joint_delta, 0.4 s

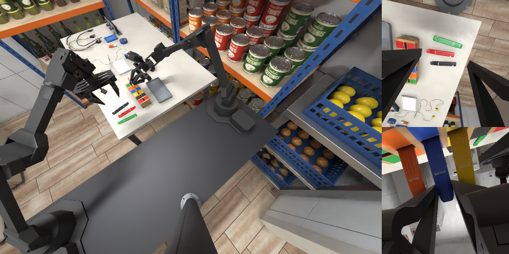R joints 21 33 91 81 61 -118, 491 -119 931, -1 93 -38, -100 -1 0, 19. L joints 57 43 29 2 106 53, 349 16 1030, -1 -4 -100, 7 100 -4, 66. Camera -159 -39 1485, 34 -27 -90, -62 -78 0

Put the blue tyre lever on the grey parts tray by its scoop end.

R500480493482508536490
